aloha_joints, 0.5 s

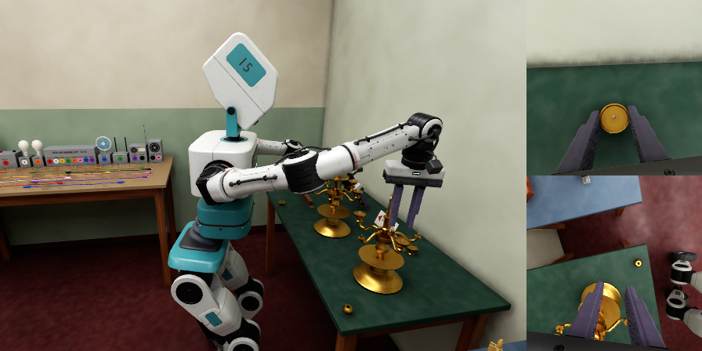R joints 115 35 -97 52 106 -107 -64, 569 -310 356, 0 8 -100, -99 11 1, 32. L joints 77 42 -105 41 76 -32 -142, 717 526 36, 59 25 -77, 39 -92 0, 42. Torso joints 303. Base. Camera 236 -1053 741, -5 94 -34, 100 6 2
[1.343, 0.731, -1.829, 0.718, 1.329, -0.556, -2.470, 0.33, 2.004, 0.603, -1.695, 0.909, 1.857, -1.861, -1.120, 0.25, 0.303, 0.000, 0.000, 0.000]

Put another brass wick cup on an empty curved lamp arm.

[1.559, 0.840, -1.862, 0.997, 1.269, -0.729, -2.409, 0.25, 2.004, 0.604, -1.695, 0.911, 1.857, -1.860, -1.119, 0.25, 0.303, 0.000, 0.000, 0.000]
